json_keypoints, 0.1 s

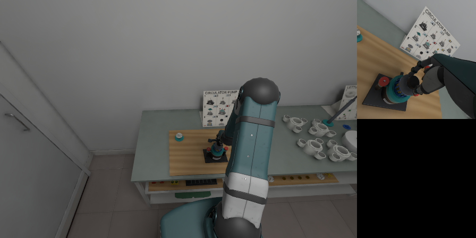R 506 -197 934, 0 0 -100, 90 -43 0, 6, tips -1 31 125, 31 60 125, 6 44 70. Camera 18 159 1739, 67 -12 -73, -18 -98 0
{"arm": {"points": [506.6, -197.3, 1054.4, 494.7, -191.9, 934.4, 518.1, -203.1, 934.4], "thumb": [-1.2, 31.3, 124.5], "index": [30.6, 60.2, 125.4], "middle": [6.5, 44.3, 70.2]}}

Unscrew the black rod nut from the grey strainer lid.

{"arm": {"points": [507.2, -198.3, 1053.9, 492.8, -191.8, 933.9, 520.9, -205.2, 933.8], "thumb": [-0.8, 26.9, 124.5], "index": [30.1, 65.9, 125.5], "middle": [6.4, 44.5, 69.4]}}
